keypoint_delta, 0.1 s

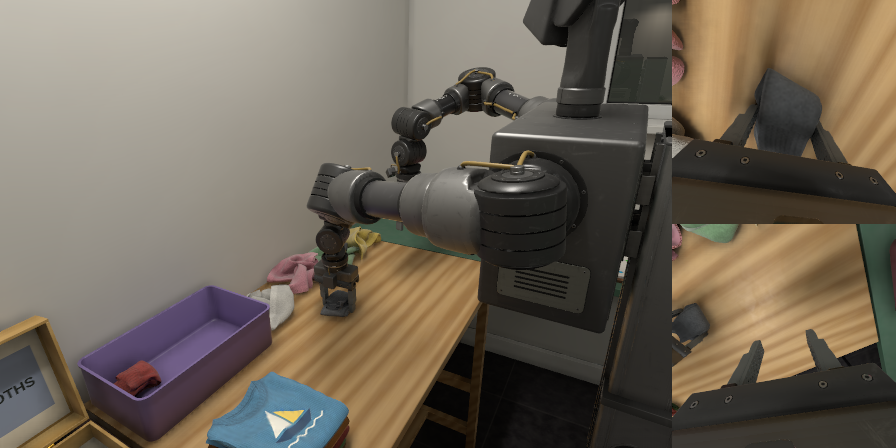R 188 480 1190, 0 100 0, 75 0 67, 60. L -19 648 1035, 3 100 6, 88 0 -48, 70. Base. Camera 662, -2 37 93, 100 4 0

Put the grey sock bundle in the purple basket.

R500500500 L500500500496499503504499499 B500500500
